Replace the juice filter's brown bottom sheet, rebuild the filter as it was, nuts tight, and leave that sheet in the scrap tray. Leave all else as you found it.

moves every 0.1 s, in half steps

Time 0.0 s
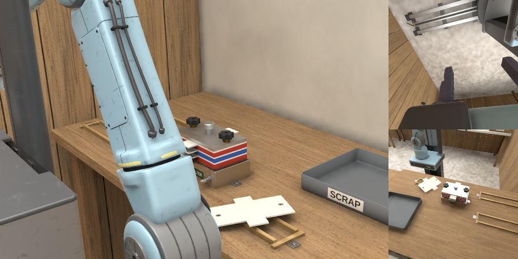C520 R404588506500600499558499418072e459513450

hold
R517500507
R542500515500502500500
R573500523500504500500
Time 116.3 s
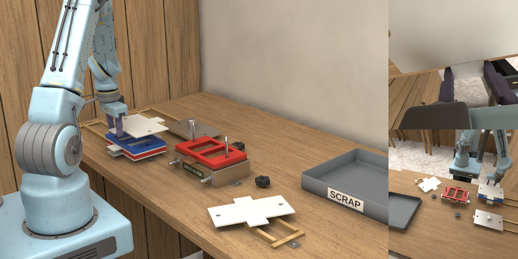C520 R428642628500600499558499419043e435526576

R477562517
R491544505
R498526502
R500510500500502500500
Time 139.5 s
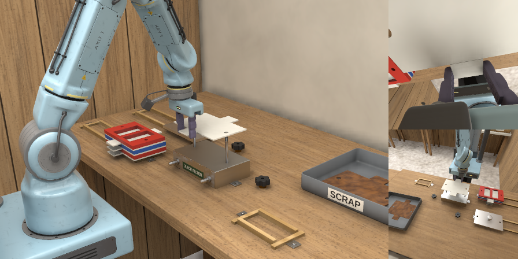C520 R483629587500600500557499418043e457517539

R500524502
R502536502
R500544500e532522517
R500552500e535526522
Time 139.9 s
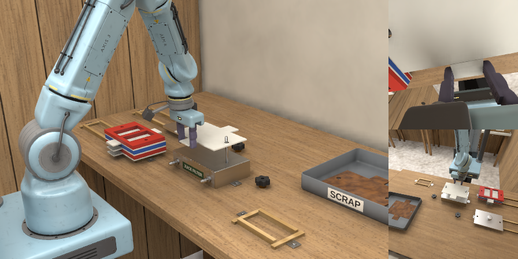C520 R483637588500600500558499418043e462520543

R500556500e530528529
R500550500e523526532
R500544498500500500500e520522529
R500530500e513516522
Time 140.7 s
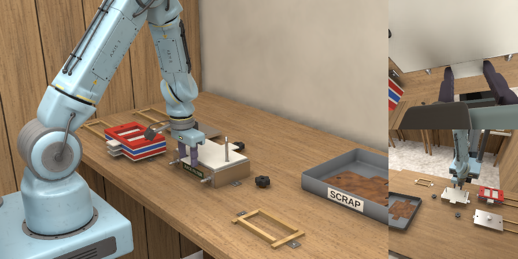C520 R483649588500600500558500418043e468527551

R500502498500500502510
hold
R500502500
hold
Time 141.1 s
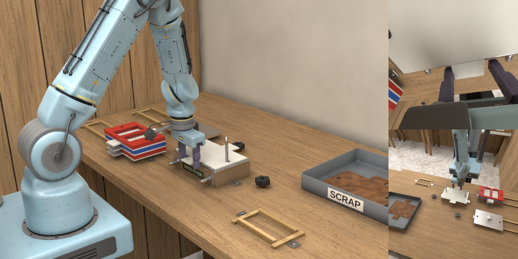C520 R483649587500600500558500418053e469527550

R498490502
R497472504
R484466522
R460472548
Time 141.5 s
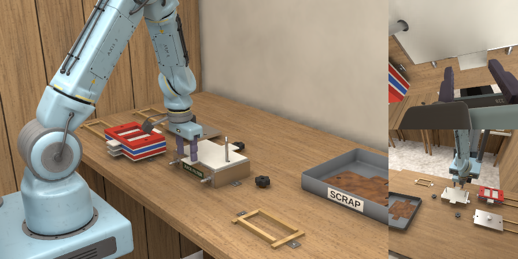C520 R481645589500600500558500418053e466525549

R442482572
R435486581
R433488583
R433490583
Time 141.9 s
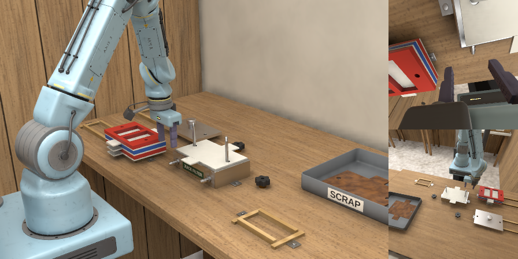C520 R466641608500600499558500418053e459525558

R433492583
R430492586
R433494583e474518549
R432494585e474522551
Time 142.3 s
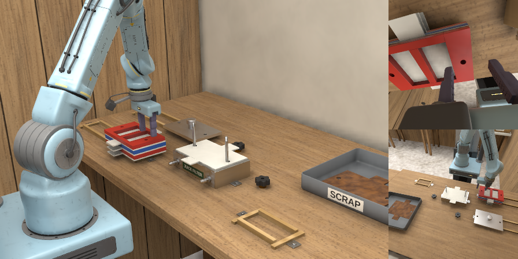C520 R451639626500600499558500418053e452528570

R440498576e473522546
R451502557e478520537
R470502538e486514524
R487502516e494506511
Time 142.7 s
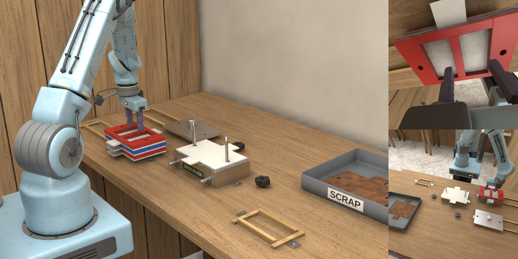C520 R442639637500600499558499418053e447532578

R497500504
hold
hold
R503520496502500498477
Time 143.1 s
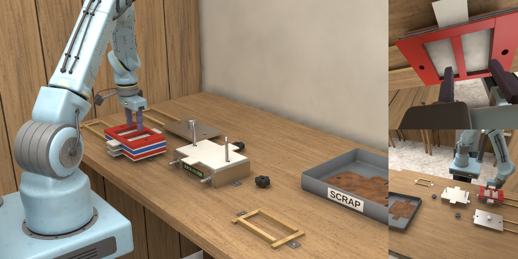C520 R442639637500600499558500418053e447532579

R505538495
R503538494
R503526496
R500512498
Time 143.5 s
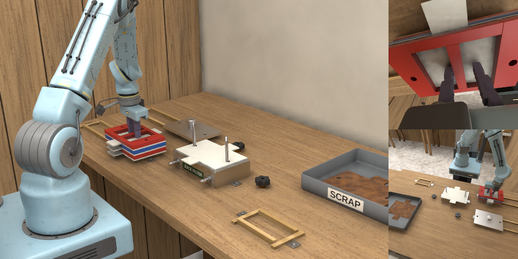C520 R442647636500600500558500418030e447535581

hold
hold
hold
R500500500500500500470
hold
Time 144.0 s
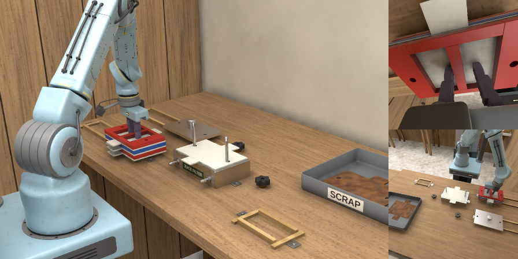C520 R442647636500600500558500418028e447535582

hold
hold
hold
hold
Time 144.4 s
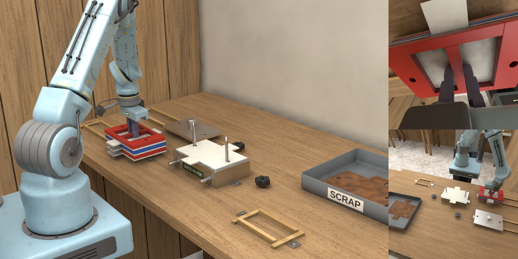C520 R442647636500600500558500418016e447535582

R500486500
R500460500
R511438492
R532428477
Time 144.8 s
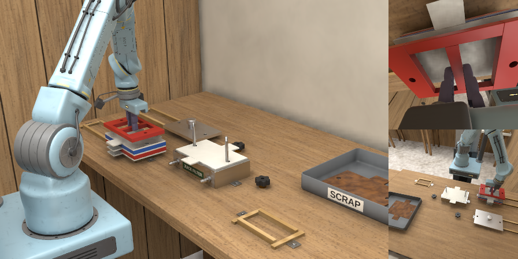C520 R443640636500600500558500418015e447531577

R555432460
R571448446
R580468442e532476438
R584478440
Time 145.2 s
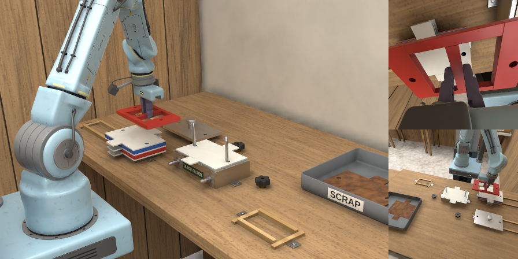C520 R458628625500600501558500418015e451524563

R584484438
R587486437
R587492435
R587494437
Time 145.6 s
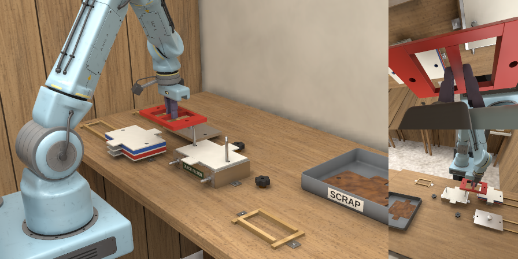C520 R476626612500600501558500418015e457521552

R586498439
R589500437
R578504443
R559506457
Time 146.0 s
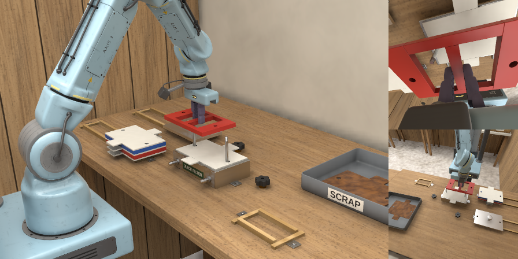C520 R493625600500600501558501418015e464522545

R539506472500500498500
R516502488
hold
hold
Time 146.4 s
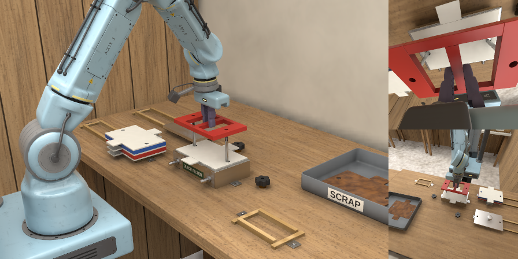C520 R500626595501600501558500418015e466522543

hold
hold
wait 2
R498512500
R498526500
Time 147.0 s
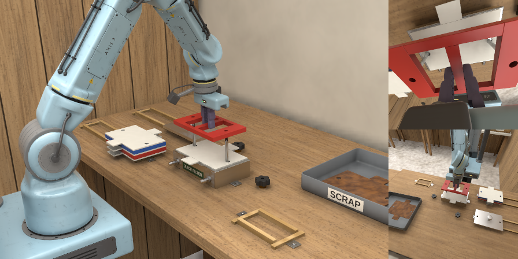C520 R499628595501600501558500418015e466522543

R500546500
R500562500e536528518
R500568502e537532520
R500564500e531532525
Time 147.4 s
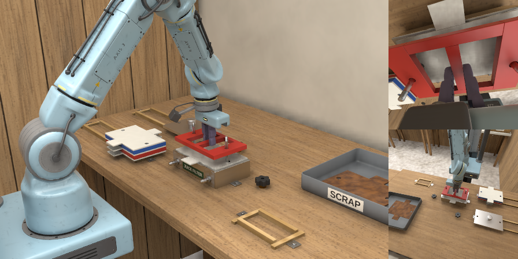C520 R499640595501600501558500418015e473528547

R498546500e517522521
R500522500e508512511
R500506500e504504503
R500502500e502502500
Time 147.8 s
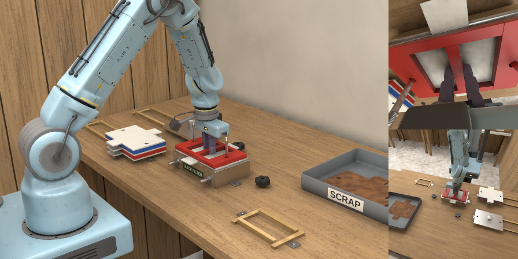C520 R499646595500600501558500418015e475531550

Re500500502
hold
R500502500502500500529
hold
hold
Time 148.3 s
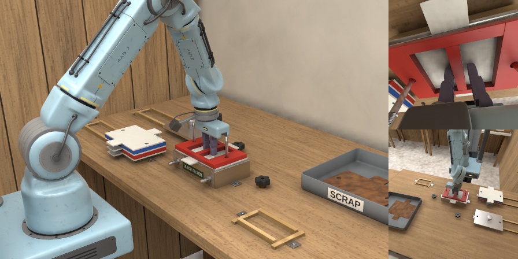C520 R499646595500600501558501418022e476531550

hold
hold
hold
R500496500
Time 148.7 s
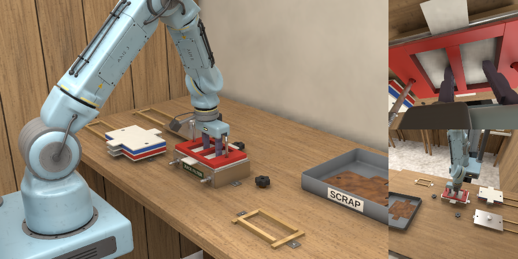C520 R499646595500600501558501418044e476531550

R500480502
R491464507
R463470519
R432484534
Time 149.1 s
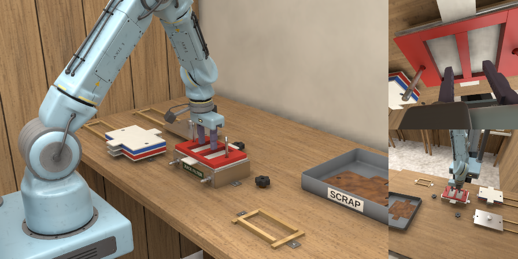C520 R494641598500600502558501418044e472528549

R415494541
R412498543
R408500544
R408500544
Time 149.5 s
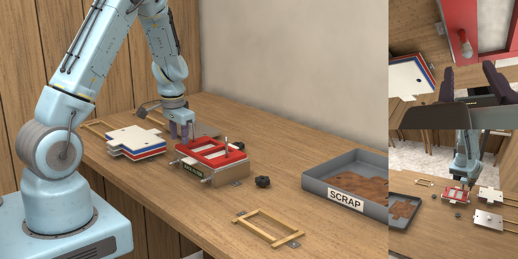C520 R474640607500600501558501418044e462525557

R408500542
R406502544498502500500
R410502545
R410502545500500502500
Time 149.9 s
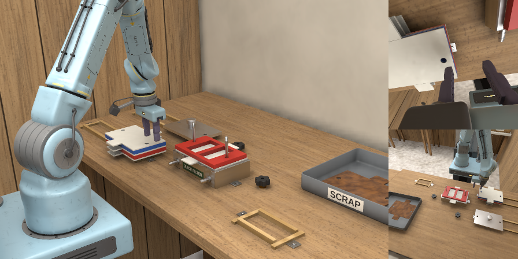C520 R457640616501600500557500418044e451525566

R408502544
R410504543
R408504544500500500500
R412504543
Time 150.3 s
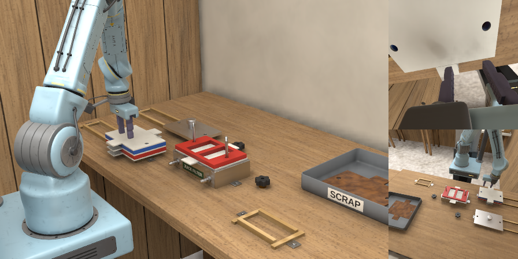C520 R434641626500600500557500418044e441526574

R428506535
R450508523e481514521
R474504512
R491502505
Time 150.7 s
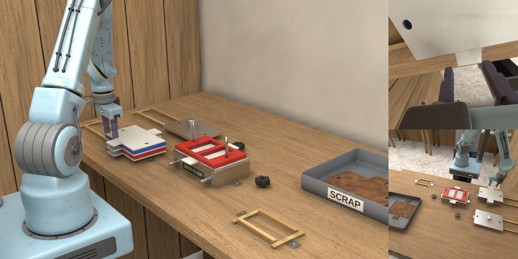C520 R425642630500600500557500418044e436529579

hold
hold
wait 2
R503508496500500500512
R503518494
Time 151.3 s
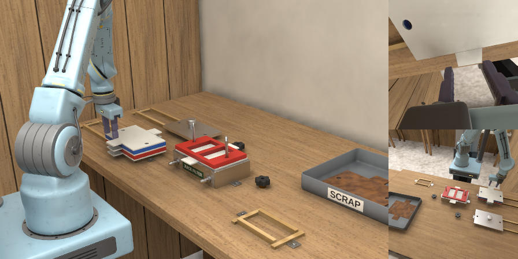C520 R425643630500600500557500418047e436529579

R503524494
R503526496
R503528496
R503526496
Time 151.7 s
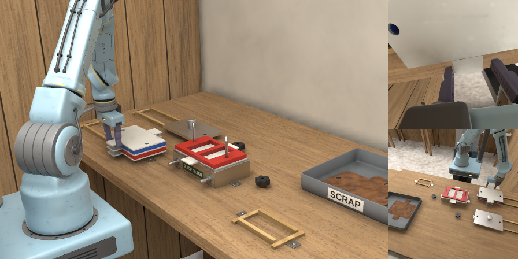C520 R426649629500600500557500418056e436532582

R500516498
hold
hold
hold
R500500500500500500460
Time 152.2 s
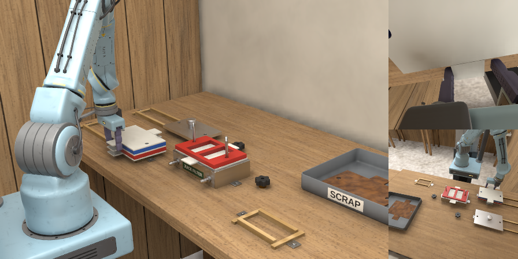C520 R426651629500600500557500418056e436533583

R500500500500500500460
R500500500500500500460
R500500500500500500460
R500500500500500500490
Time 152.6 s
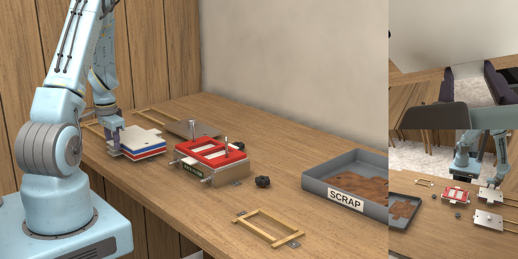C520 R426651629500600500557500418043e436533583

R500500500500500500490
R500484500500500500490
R500458500
R511436492
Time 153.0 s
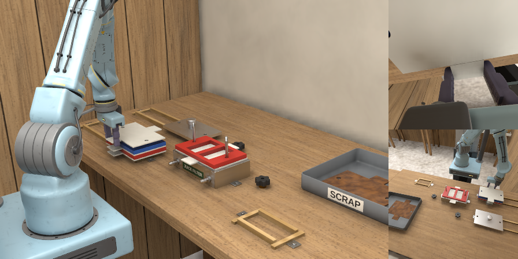C520 R426648629500600500557500418043e436530580

R532428479
R552432462
R571444448
R578462439
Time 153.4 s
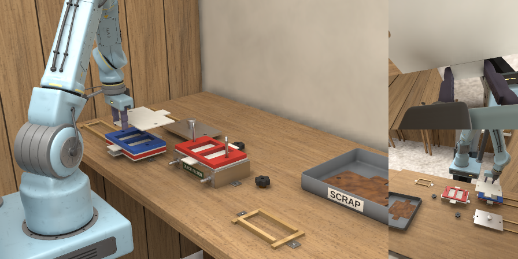C520 R436632621500600500557500418043e440521566

R585472436
R587476437
R587482437
R587488435
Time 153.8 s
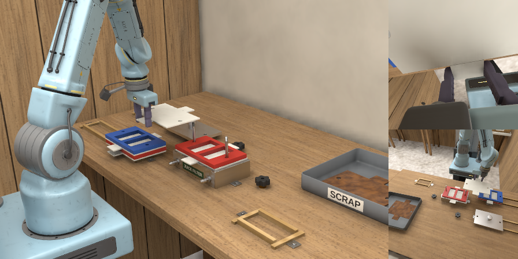C520 R455627608500600500557500418043e445516553

R587490435e528490450
R589494433
R587500435
R575508445
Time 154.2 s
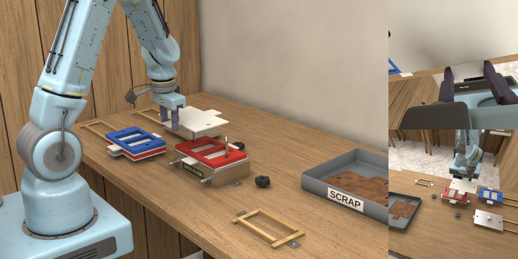C520 R474626594500600501557501418043e451515543

R559516457
R537516473
R514508488
hold
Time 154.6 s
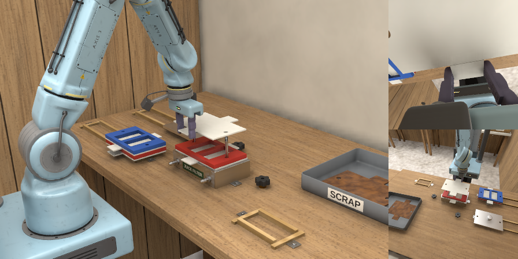C520 R483629587500600500557501418043e456516541

hold
hold
R502514500
R502528500500498498500
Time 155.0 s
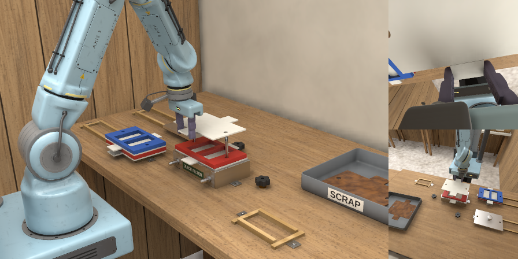C520 R483630587500600500557500418043e456517541

R502544500
R500552500
R500556500
R500552500
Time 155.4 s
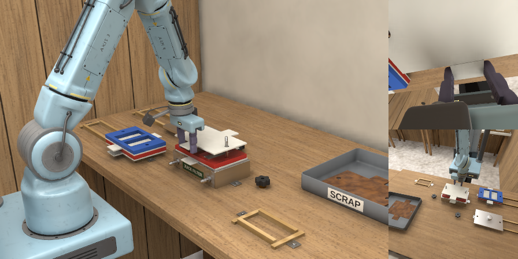C520 R483641588501600500558500418043e462521547

R498538500
R500520500
R500506500
R500502500
